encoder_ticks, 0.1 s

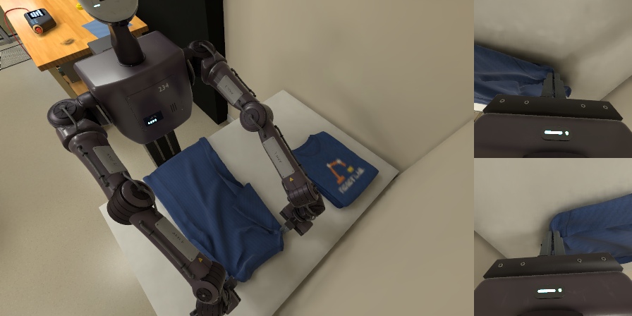R joints 81 2 -138 19 -46 58 43, 658 -145 43, -8 34 -94, -100 0 9, 3. L joints 81 2 -136 20 -47 57 43, 657 138 42, -8 -35 -94, 100 0 -8, 2. Torso joints 759. Base. Camera 711 -160 942, -40 35 -84, 66 75 0
2969,2076,483,2268,1521,2712,2541,3,2969,2074,498,2275,1514,2698,2536,2,759,0,0,2048

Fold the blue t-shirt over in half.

2972,2080,500,2275,1513,2690,2528,16,2973,2079,516,2287,1502,2672,2524,16,759,0,0,2048
